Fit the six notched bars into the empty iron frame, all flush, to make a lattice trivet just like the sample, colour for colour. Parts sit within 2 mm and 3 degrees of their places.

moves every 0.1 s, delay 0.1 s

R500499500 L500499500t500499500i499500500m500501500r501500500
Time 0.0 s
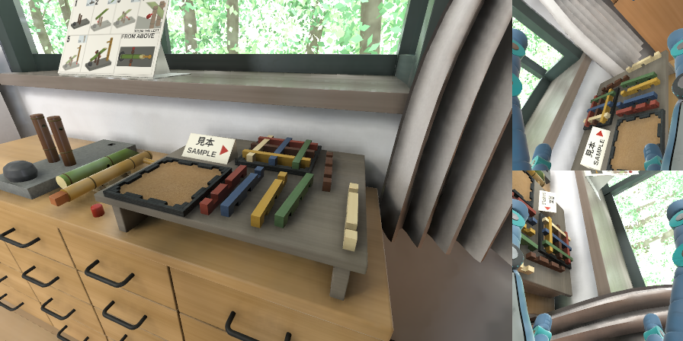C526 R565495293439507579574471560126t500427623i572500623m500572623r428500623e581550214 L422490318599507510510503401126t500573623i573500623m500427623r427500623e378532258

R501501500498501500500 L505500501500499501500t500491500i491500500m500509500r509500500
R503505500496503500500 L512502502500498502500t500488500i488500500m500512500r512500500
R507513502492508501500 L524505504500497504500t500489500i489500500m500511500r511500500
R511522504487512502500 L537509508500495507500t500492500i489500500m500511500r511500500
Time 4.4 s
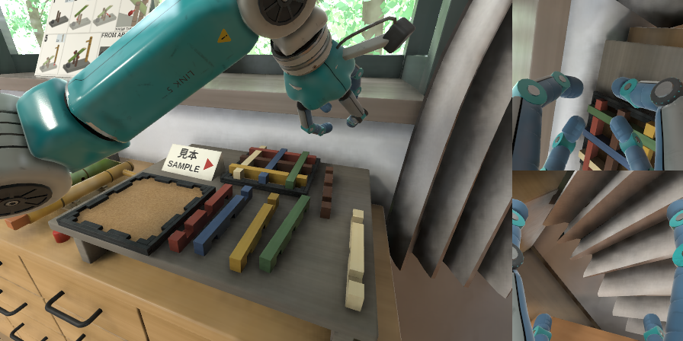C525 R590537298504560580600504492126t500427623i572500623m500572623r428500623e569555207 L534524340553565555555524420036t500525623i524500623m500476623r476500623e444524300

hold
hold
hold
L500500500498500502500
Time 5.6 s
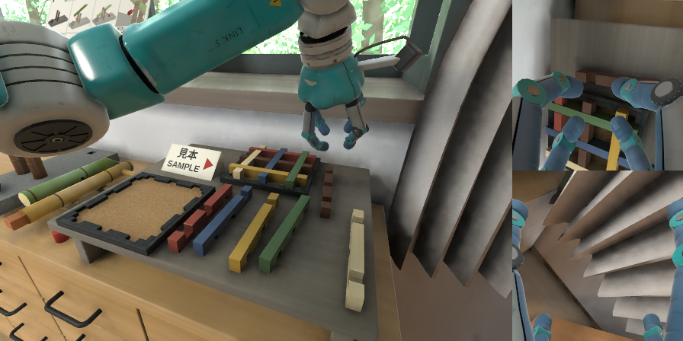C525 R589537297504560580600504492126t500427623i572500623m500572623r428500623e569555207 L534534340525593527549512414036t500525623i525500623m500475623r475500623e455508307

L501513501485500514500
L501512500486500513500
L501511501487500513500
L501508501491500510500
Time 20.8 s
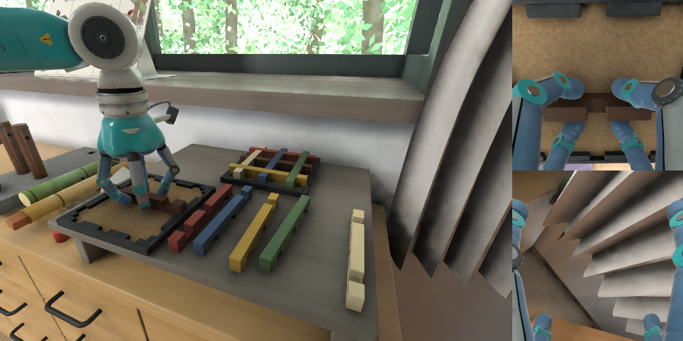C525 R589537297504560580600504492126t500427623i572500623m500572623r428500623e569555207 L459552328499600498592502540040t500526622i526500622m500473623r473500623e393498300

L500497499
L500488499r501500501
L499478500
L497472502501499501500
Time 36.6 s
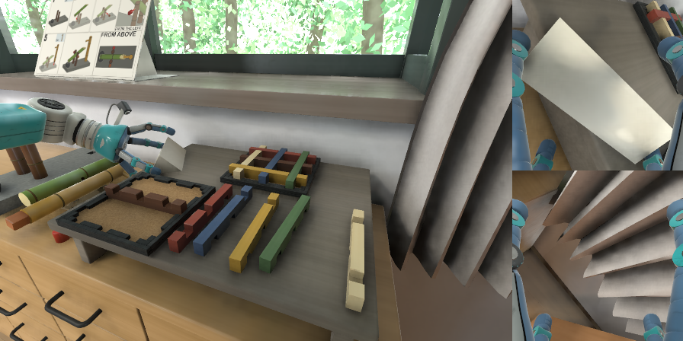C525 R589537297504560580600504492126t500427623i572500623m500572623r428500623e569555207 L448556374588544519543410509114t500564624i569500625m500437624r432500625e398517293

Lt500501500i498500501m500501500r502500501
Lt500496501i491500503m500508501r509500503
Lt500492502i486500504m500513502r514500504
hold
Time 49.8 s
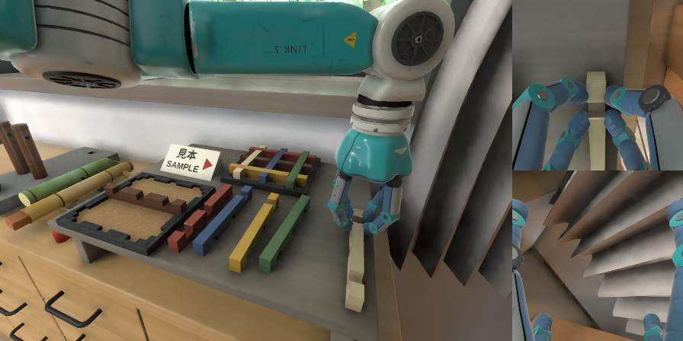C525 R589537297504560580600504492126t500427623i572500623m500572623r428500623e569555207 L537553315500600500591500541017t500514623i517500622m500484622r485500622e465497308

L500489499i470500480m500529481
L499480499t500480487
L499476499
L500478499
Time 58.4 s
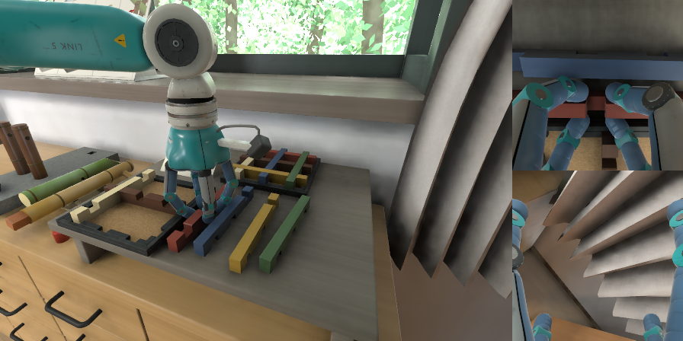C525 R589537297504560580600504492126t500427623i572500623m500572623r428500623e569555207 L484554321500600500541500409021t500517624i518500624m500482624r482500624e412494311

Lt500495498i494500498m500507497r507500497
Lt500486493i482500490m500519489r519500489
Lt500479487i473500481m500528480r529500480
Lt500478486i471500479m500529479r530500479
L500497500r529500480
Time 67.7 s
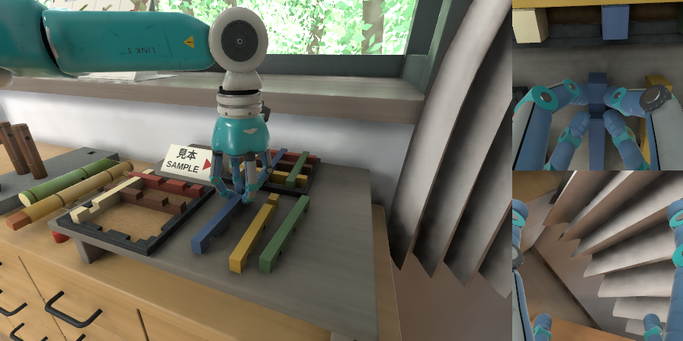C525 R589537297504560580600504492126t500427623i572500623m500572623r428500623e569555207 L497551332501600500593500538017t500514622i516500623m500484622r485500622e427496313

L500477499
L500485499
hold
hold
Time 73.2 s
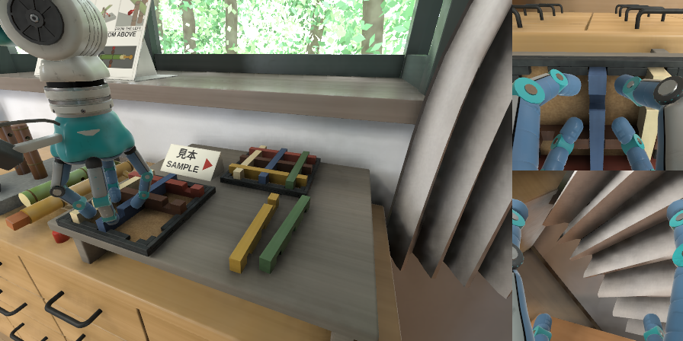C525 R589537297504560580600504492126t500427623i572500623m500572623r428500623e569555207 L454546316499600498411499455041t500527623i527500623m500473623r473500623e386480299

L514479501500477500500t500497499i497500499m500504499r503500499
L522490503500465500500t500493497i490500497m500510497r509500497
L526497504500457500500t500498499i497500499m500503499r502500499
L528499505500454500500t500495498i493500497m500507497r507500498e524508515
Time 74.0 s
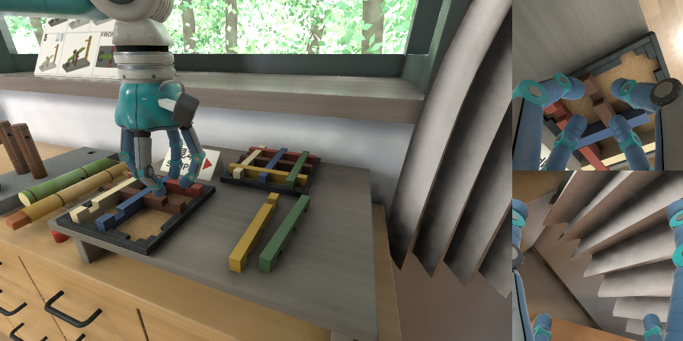C525 R589537297504560580600504492126t500427623i572500623m500572623r428500623e569555207 L474541320500600499502499400034t500524623i524500623m500477623r477500623e401483308

L528498504500452500500m500499500
L529499504500452500500
L528499504500452500500
L528499504501452500500
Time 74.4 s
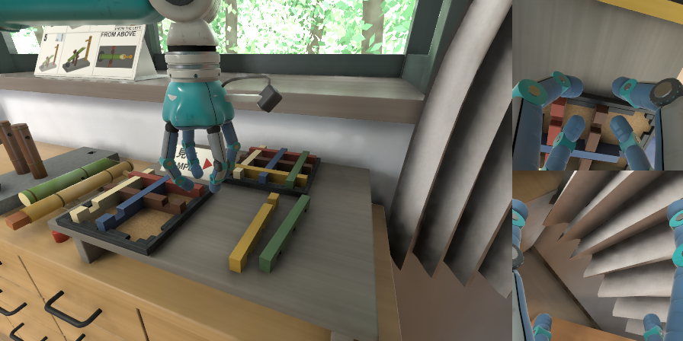C525 R589537297504560580600504492126t500427623i572500623m500572623r428500623e569555207 L487541322500600498569499427035t500525624i525500623m500476623r476500623e414487313

L528499504501453500500
L529498504500453499500
L528498504500453499500
L527499504500455500500
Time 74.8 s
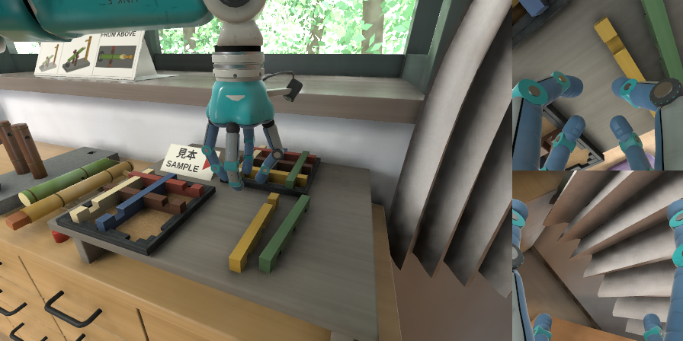C525 R589537297504560580600504492126t500427623i572500623m500572623r428500623e569555207 L501541325500600499600500500035t500525624i525500623m500476623r476500623e429490315

L522499503501463500500
L514499501501474500500
L508498500500485499500
L503498500
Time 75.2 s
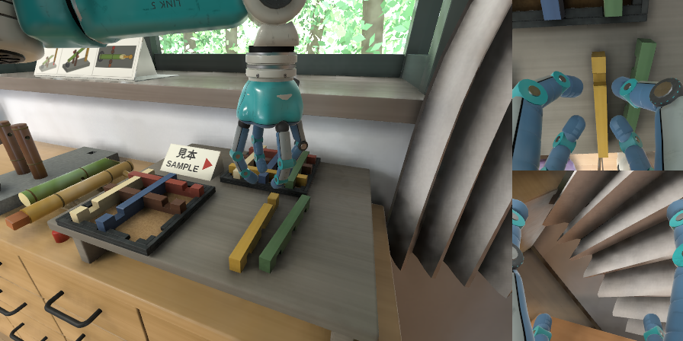C525 R589537297504560580600504492126t500427623i572500623m500572623r428500623e569555207 L508541326500600500591500541035t500525624i525500623m500476623r476500623e436492315

hold
hold
L500509500
L499518500
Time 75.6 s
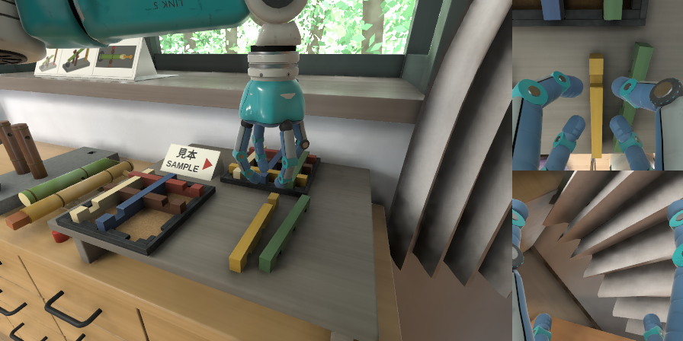C525 R589537297504560580600504492126t500427623i572500623m500572623r428500623e569555207 L508543326501600500591499541035t500525624i525500623m500476623r476500623e437492315

L499522499
L499521499
L500516499
L500510499
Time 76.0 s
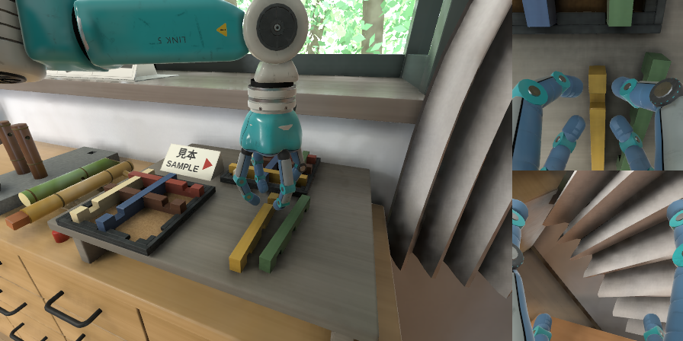C525 R589537297504560580600504492126t500427623i572500623m500572623r428500623e569555207 L508552326501600500591499541035t500525624i525500623m500476623r476500623e436497314

L500504500
hold
L500499499
Lt500495500i495500500m500504500r504500500
Lt500494500m500505500r505500500
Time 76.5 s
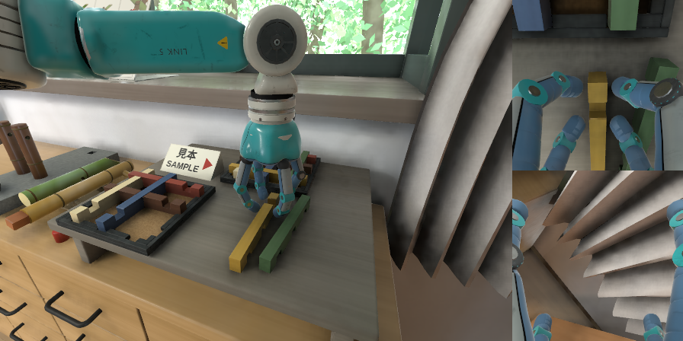C525 R589537297504560580600504492126t500427623i572500623m500572623r428500623e569555207 L508554326501600500591499541034t500524624i524500623m500476623r476500623e436498313

Lt500494500i494500500m500505500
Lt500494500i494500500m500505500r505500500
Lt500494500i494500500m500505500r505500500
Li494500500m500506500r505500500
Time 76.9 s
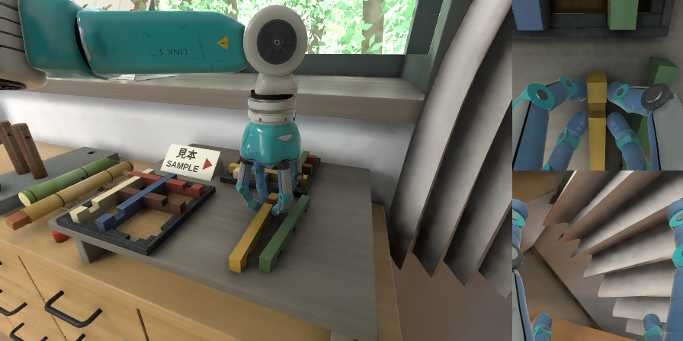C525 R589537297504560580600504492126t500427623i572500623m500572623r428500623e569555207 L508553326501600500591499541021t500516624i518500624m500482624r482500623e436498313

Lt500500499i499500499m500501500r505500500
Lt500493497i490500496m500508496r507500497
Lt500484491i479500487m500520488r519500489
Lt500477486i469500479m500530480r528500480
L500497500t500477485i468500478m500530479r529500479
L500489500t500478486r528500481
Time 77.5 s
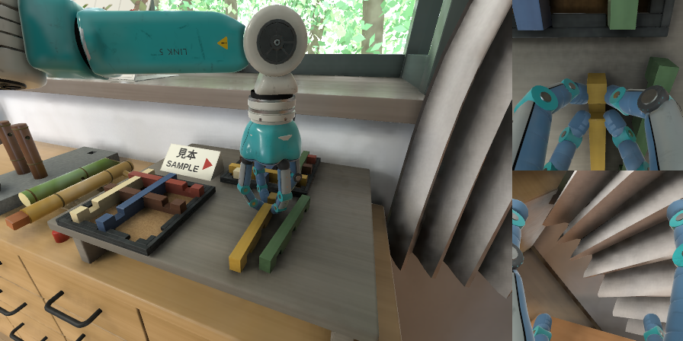C525 R589537297504560580600504492126t500427623i572500623m500572623r428500623e569555207 L508554326501600500591499541016t500514623i516500623m500484623r485500622e437498313

L500480499
L499476499i469500479
L499477499
L500485500
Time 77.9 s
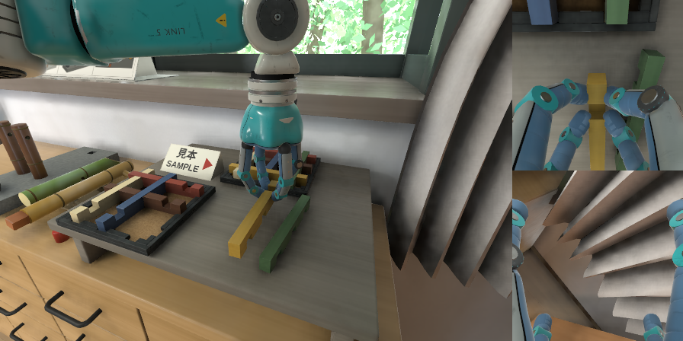C525 R589537297504560580600504492126t500427623i572500623m500572623r428500623e569555207 L508546326501600500591499541016t500514623i516500623m500484622r485500622e436493315

hold
L500499499500500501500
hold
L499499499500501500500
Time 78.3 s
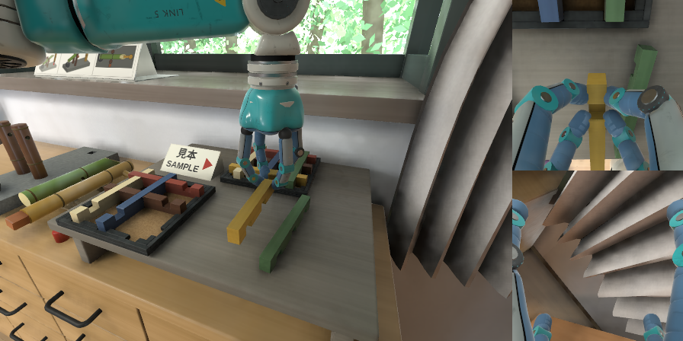C525 R589537297504560580600504492126t500427623i572500623m500572623r428500623e569555207 L508543326500600500591500541016t500514623i516500623m500484622r485500622e437492315

L493499498500506500500
L486498495500513500500
L476498491500525500500
L466499489500536500500
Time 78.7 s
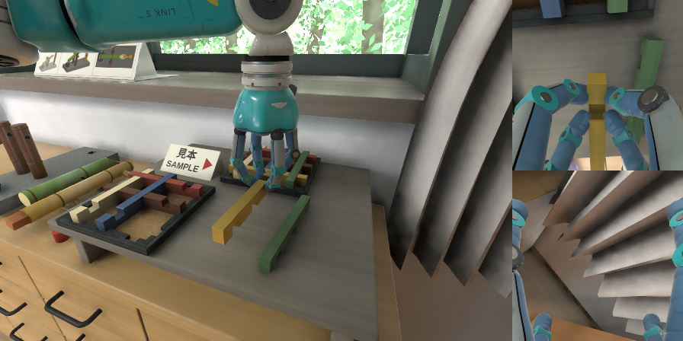C525 R589537297504560580600504492126t500427623i572500623m500572623r428500623e569555207 L504543324500600500596500527016t500514623i516500623m500484622r485500622e430492315

L459499487500543500500
L457499486500546500500
L456499485500546501500
L456499485500546501500
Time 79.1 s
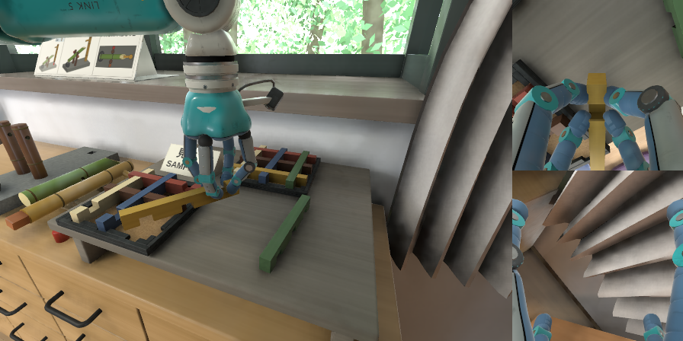C525 R589537297504560580600504492126t500427623i572500623m500572623r428500623e569555207 L486543319501600500593499462016t500514623i516500623m500484622r485500622e411489312

L458500486500545500500
L462502488500540500500
L472502491500530501500
L483501494500519501500
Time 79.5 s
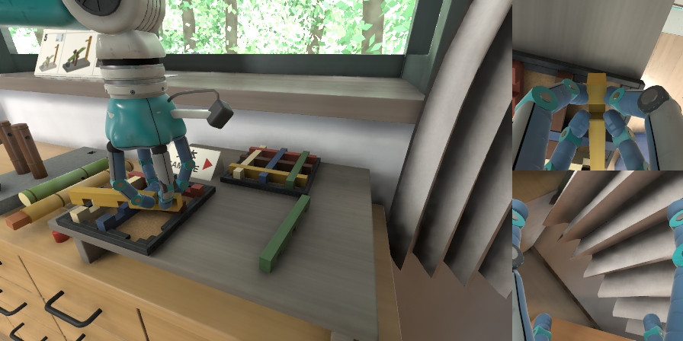C525 R589537297504560580600504492126t500427623i572500623m500572623r428500623e569555207 L469544313500600500552500415016t500514623i516500623m500484622r485500622e396484305

L492500497500509500500
L498499499
hold
hold
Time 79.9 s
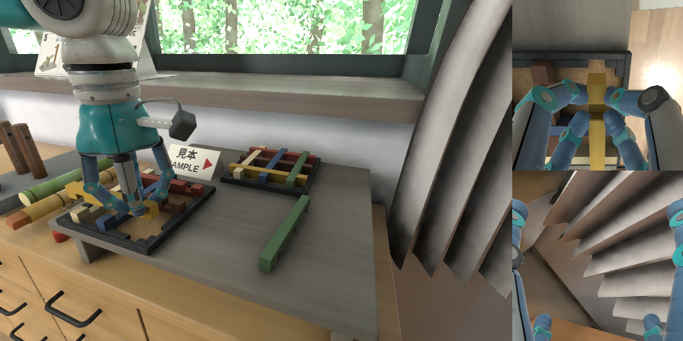C525 R589537297504560580600504492126t500427623i572500623m500572623r428500623e569555207 L466545312500600500541500409016t500514623i516500623m500484622r485500622e394484304

L501502499t500479487m501529480
L501506499500501500500m501529480
L500507499m501529480
L500507500m501529480r528500480
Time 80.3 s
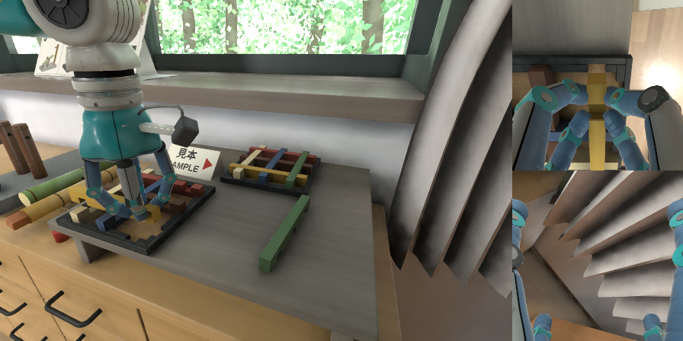C525 R589537297504560580600504492126t500427623i572500623m500572623r428500623e569555207 L466547312500600499541499409016t500514623i516500623m500484622r485500622e394485304

L500508500m501529480
L500509499m502529480
L500508499i469500478m502529480
L500505500m502529480
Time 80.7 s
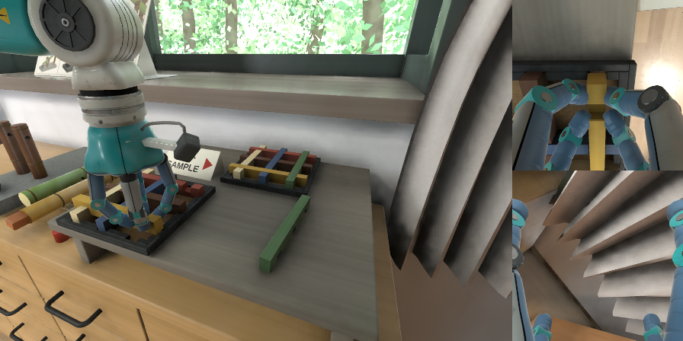C525 R589537297504560580600504492126t500427623i572500623m500572623r428500623e569555207 L466551312500600499541499409016t500514623i516500623m500484622r485500622e395488304

L500502500m502529480
Lm502529480
Lm502529480
Lm502529480
Lt500484491i476500485m501523486r522500486
Lt500494497i491500496m501509496r508500496
Lt500501500i501500500m500499500r499500500
Lt500502500i502500500m500498500r498500500
Lt500503500i503500500m500497500r497500500
Lt500504500i504500500m500496500r496500500
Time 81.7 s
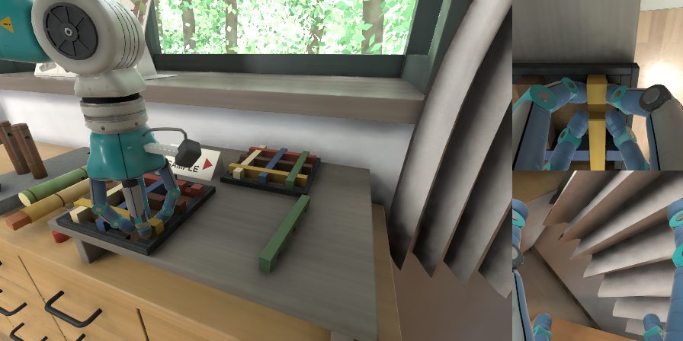C525 R589537297504560580600504492126t500427623i572500623m500572623r428500623e569555207 L466552312500600500541499409022t500517623i519500623m500482623r483500623e395488304

Lt500511500i509500500m500490500r490500500
Li510500500m500490500r490500500
Lt500506500i506500500m500494500r493500500
Li502500500m500498500r497500500
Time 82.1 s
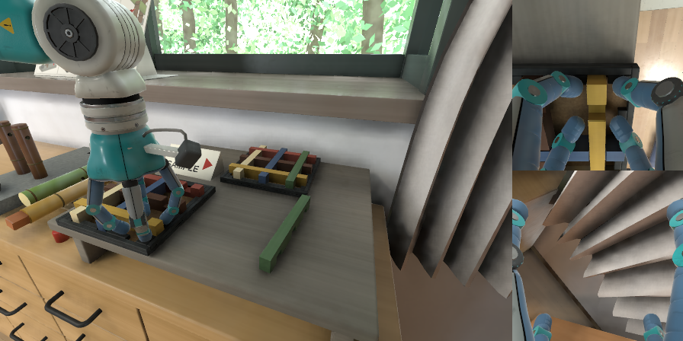C525 R589537297504560580600504492126t500427623i572500623m500572623r428500623e569555207 L466552312500600499541499409041t500527623i527500623m500473623r474500623e395488304

L500497499
L500488499m500501500
L501478500
L508473501
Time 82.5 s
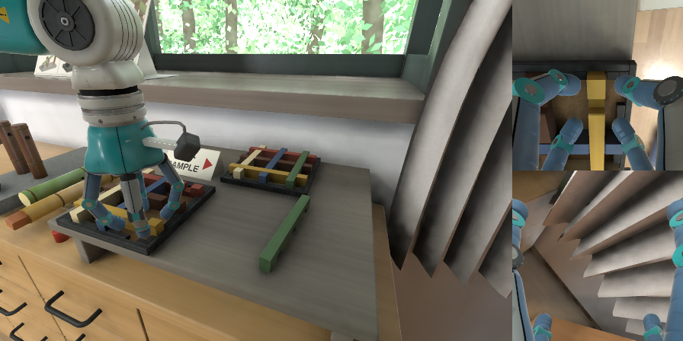C525 R589537297504560580600504492126t500427623i572500623m500572623r428500623e569555207 L466547312500600500541500409040t500527623i527500623m500473623r473500623e395486304

L518474501499501500500t500498500i498500500m500502500r502500500
L532483503499502500500t500496499i494500498m500505499r505500499
L543493505500503500500t500498500i498500500m500502500r502500500
L548497506501503500500t500495498i493500498m500506498r505500498
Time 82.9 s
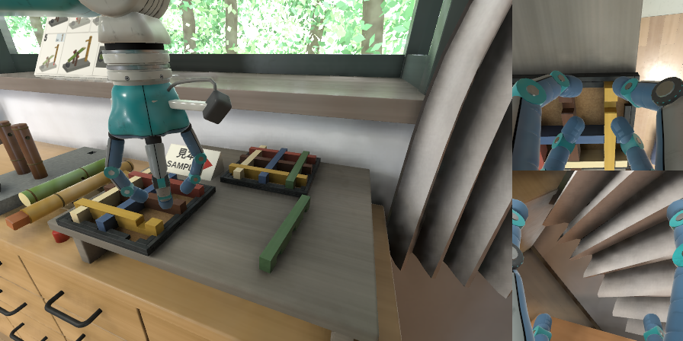C525 R589537297504560580600504492126t500427623i572500623m500572623r428500623e569555207 L479541314500600499538499408034t500524623i524500622m500476622r476500622e407485311

L550497506501503500500t500501501i501500501m500499501r499500501
L550497506500503500500r499500501
L550497506500503500500t500502501
L548497505501503500500
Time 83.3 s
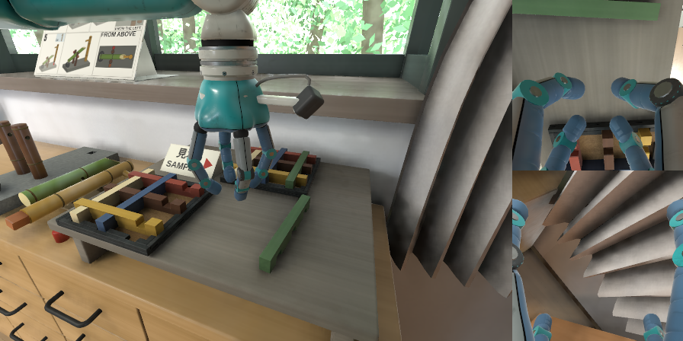C525 R589537297504560580600504492126t500427623i572500623m500572623r428500623e569555207 L501540317500600499534499406035t500525623i524500623m500476623r475500623e429487316

L544497505501503500500
L532497504500503499500
L520498502
L509499500
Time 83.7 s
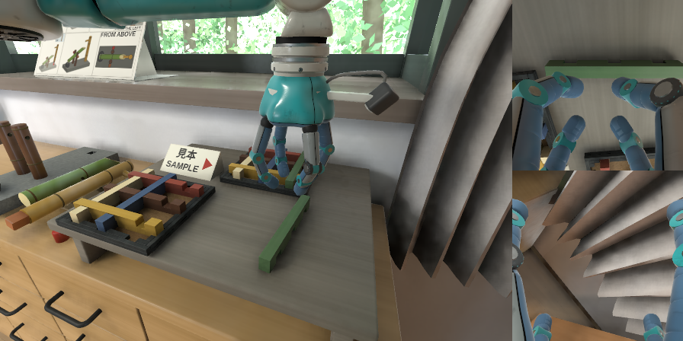C525 R589537297504560580600504492126t500427623i572500623m500572623r428500623e569555207 L516539319500600499530499405035t500524623i524500623m500476623r475500623e444486316

L502499499501500500500
hold
L499498500
L500500500
L500508500
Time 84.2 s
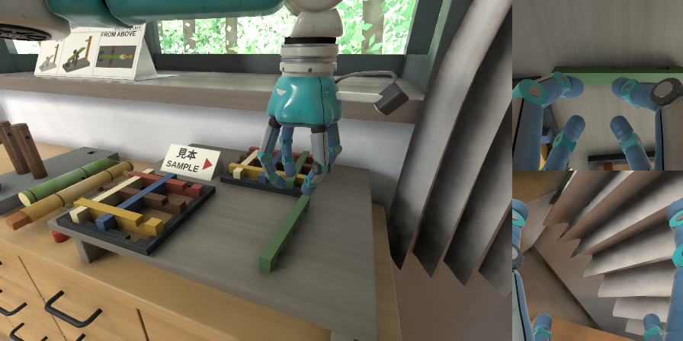C525 R589537297504560580600504492126t500427623i572500623m500572623r428500623e569555207 L517539319500600500530500405035t500524623i524500623m500476623r475500623e445486316

L499518500
L499521500
L500520500
L500516500
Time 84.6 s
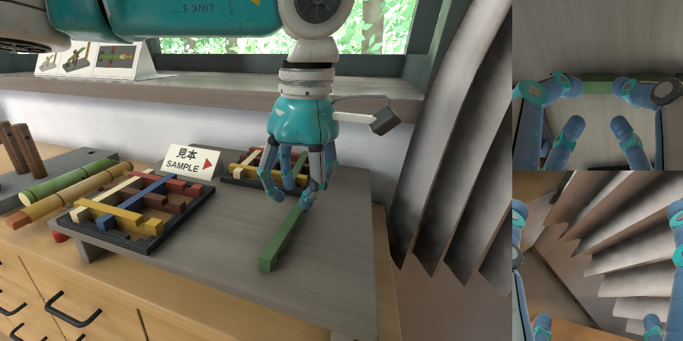C525 R589537297504560580600504492126t500427623i572500623m500572623r428500623e569555207 L517547319500600499530500405035t500524623i524500623m500476623r475500623e445491315

L500511499
L500505499
hold
hold
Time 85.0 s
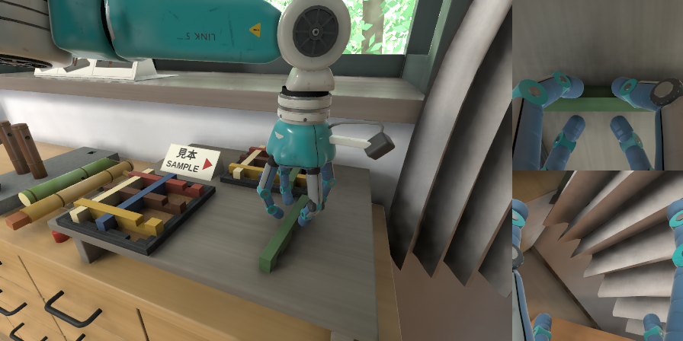C525 R589537297504560580600504492126t500427623i572500623m500572623r428500623e569555207 L517552319500600500530500405035t500524623i524500623m500476623r475500623e445493314

Lt500495500i495500500m500506500r505500500
hold
Lt500495500i495500500r505500500
Lt500495500i494500500m500506500r505500500
Lt500495500i495500500m500506500r505500500
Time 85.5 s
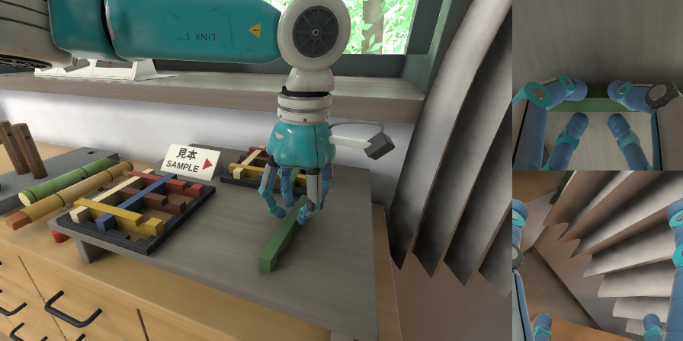C525 R589537297504560580600504492126t500427623i572500623m500572623r428500623e569555207 L517552319500600500530500405025t500519623i520500623m500481623r480500623e445492314

Lt500495500i494500500m500506500r505500500
Lt500499500i499500500m500501500r505500500
Lt500497499i496500498m500505498r503500499
Lt500493497i490500495m500511495r508500496
Lm500511494
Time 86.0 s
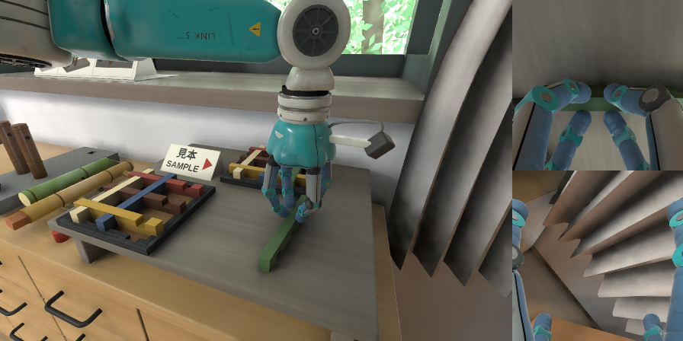C525 R589537297504560580600504492126t500427623i572500623m500572623r428500623e569555207 L517552319500600500530500405017t500515623i515500623m500485624r484500623e445492314

L500494499t500494497m500509495
L500485499i490500496m500510495r508500496
L500478499t500495497i489500495m500511495r509500496
L500476499t500494497i488500494m500513494r510500495
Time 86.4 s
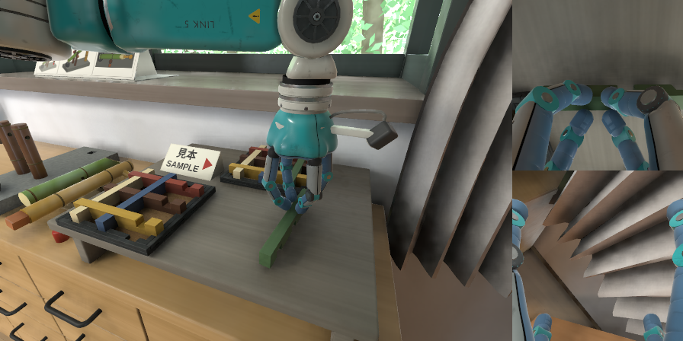C525 R589537297504560580600504492126t500427623i572500623m500572623r428500623e569555207 L517546319500600500530500405014t500513623i515500623m500486623r485500622e445490315

L500481500t500493496i486500493m500514493r511500494
L499491500t500492495i485500492m500515492r513500493
hold
L500498499
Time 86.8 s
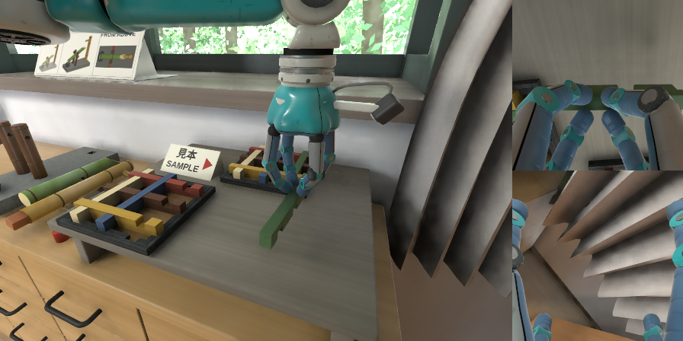C525 R589537297504560580600504492126t500427623i572500623m500572623r428500623e569555207 L517542319500600500530500405014t500514622i515500623m500486623r486500622e444487316

hold
hold
L494499501
L486499503500499500500
L474499506500498500500
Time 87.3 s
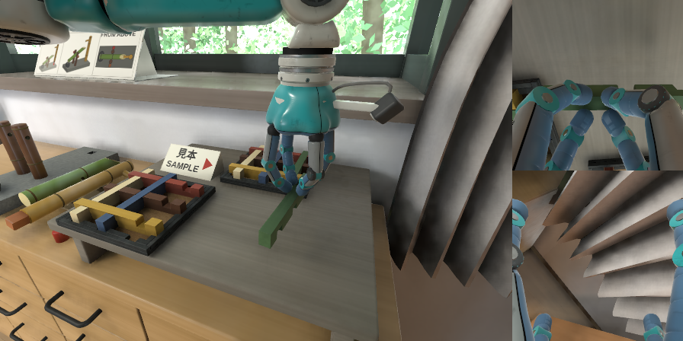C525 R589537297504560580600504492126t500427623i572500623m500572623r428500623e569555207 L515542320500600500530500405014t500514622i515500623m500486623r486500622e442487316

L464498508500497500500
L457498510500497500500
L454499511500497500500
L454499511500496500500
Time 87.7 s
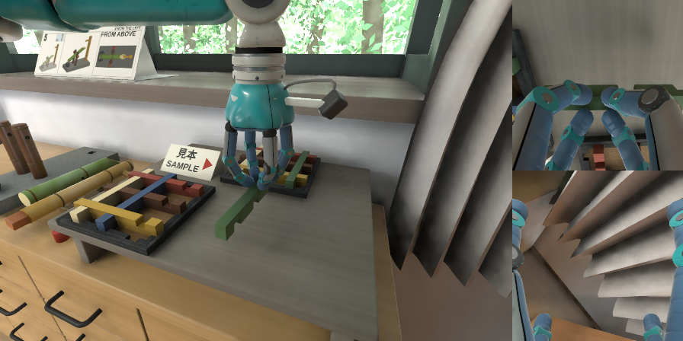C525 R589537297504560580600504492126t500427623i572500623m500572623r428500623e569555207 L499542323500600500534500406014t500514622i515500623m500486623r486500622e424486315

L454499510500496500500
L456501510500497500500
L461502509499497501500
L471502507
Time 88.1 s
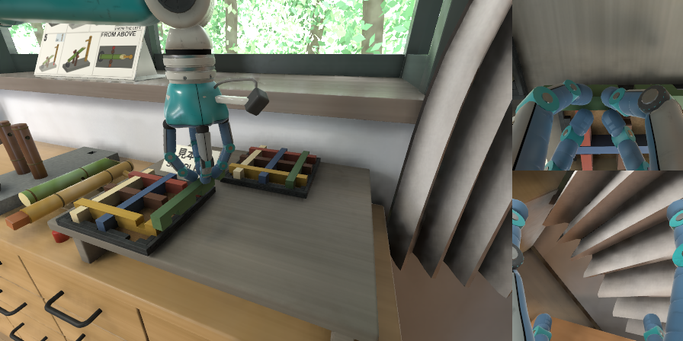C525 R589537297504560580600504492126t500427623i572500623m500572623r428500623e569555207 L479542328500600500539500408014t500514622i515500623m500486623r486500622e407484311

L483500504500499500500
L492499501
hold
hold
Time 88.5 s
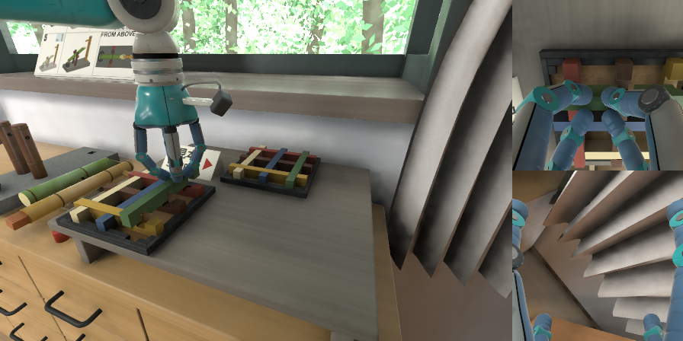C525 R589537297504560580600504492126t500427623i572500623m500572623r428500623e569555207 L472543330500600499541499409014t500514622i515500623m500486623r486500622e403484309

L501501500
L501504500499500500500
L500507500
L500507500
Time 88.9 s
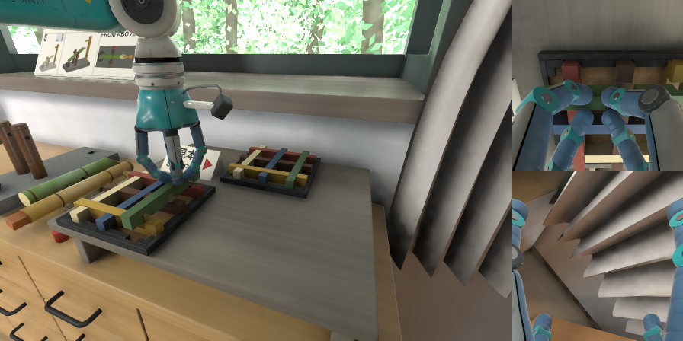C525 R589537297504560580600504492126t500427623i572500623m500572623r428500623e569555207 L472545330500600498541498409014t500514622i515500623m500486623r486500622e403485309

L500508500
L500508499
L499507499
L499504499
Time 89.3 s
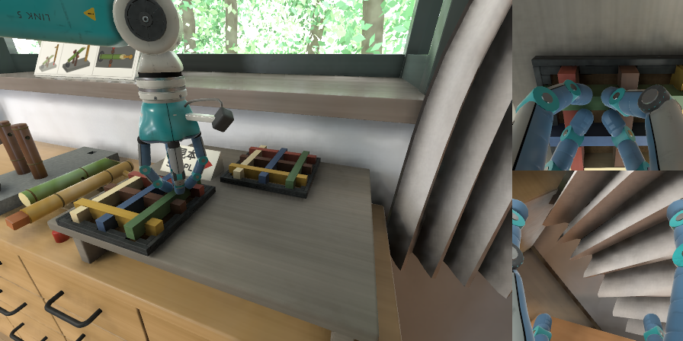C525 R589537297504560580600504492126t500427623i572500623m500572623r428500623e569555207 L472549330500600498541498409014t500514622i515500623m500486623r486500622e404487309

L500501499
hold
L500499500
hold
Lt500492496
Lt500495497i489500494m500511494r509500495
Lt500501500i498500498m500502498r501500499
Lt500505501i503500500m500496500r496500501
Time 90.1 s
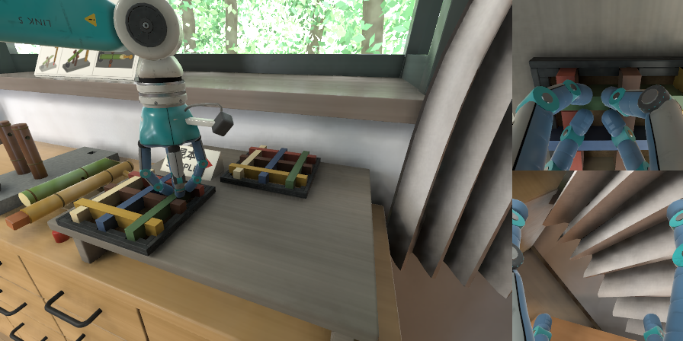C525 R589537297504560580600504492126t500427623i572500623m500572623r428500623e569555207 L472550330500600498541498409015t500514622i515500623m500486623r486500622e404487309

L500499499t500506501i504500500m500495500r495500501
Lt500506501i504500500m500494500r494500501
L500497499t500502501m500496501r497500501
L500487500r499500500
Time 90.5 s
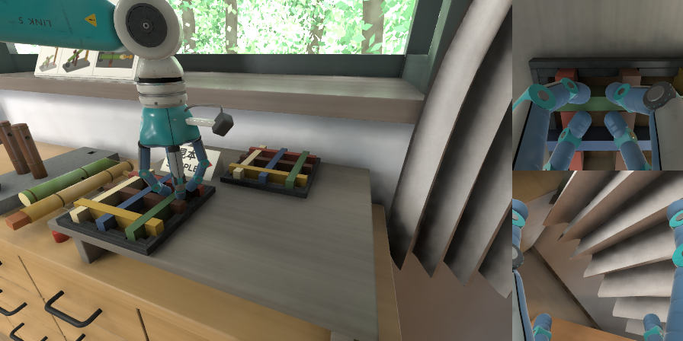C525 R589537297504560580600504492126t500427623i572500623m500572623r428500623e569555207 L472549330500600498541498409024t500519623i518500623m500482622r481500623e404487309

L498475501501500500500
L492469503505500500500
L485468507510500500500t500504500i504500501m500497500r496500500
L476473512517500500500t500512499i512500500m500489499r488500500
